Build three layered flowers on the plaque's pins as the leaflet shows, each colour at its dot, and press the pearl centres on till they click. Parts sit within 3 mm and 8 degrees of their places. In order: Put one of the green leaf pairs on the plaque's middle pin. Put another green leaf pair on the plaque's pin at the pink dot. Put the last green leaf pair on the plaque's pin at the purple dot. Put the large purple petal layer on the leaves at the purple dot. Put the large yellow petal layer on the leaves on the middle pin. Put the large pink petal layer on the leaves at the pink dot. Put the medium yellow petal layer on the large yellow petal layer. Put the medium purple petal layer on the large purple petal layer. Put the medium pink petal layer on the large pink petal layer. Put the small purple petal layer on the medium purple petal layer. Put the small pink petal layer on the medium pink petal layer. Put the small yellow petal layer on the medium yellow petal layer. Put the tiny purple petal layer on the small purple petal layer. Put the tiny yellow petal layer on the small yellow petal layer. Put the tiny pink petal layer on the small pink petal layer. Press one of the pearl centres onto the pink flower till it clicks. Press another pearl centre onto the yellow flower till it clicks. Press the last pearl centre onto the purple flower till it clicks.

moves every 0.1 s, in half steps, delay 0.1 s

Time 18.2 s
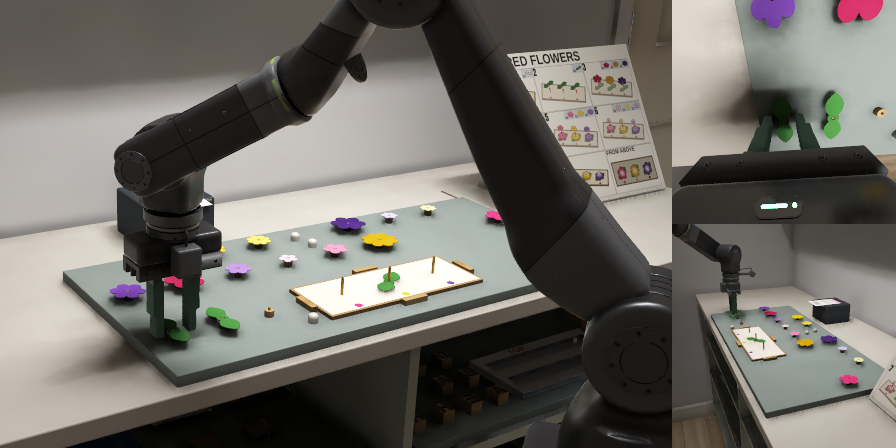C520 R456645542500600500582500557033e519528505

hold
hold
hold
hold
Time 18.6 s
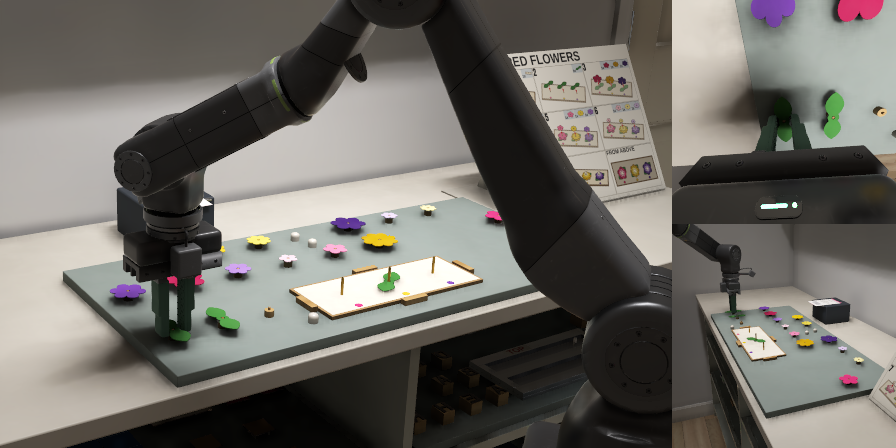C520 R457645542500600500582500557019e519528505

R502490500
R502480502500502500500
R511470507500510500500
R523464514500518500500
R543466526500524500500
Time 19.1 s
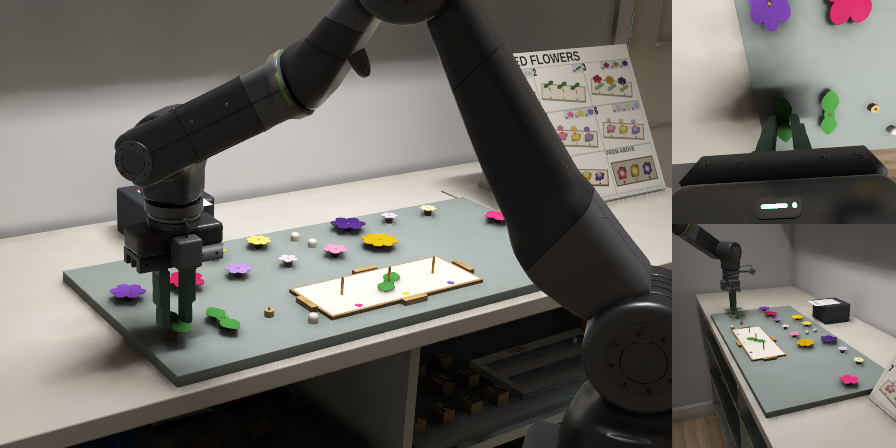C520 R457642542500600500584500554019e521527504

R560474537500528500500
R571486548500530500500
R577494551500532500500
R581498553500532500500
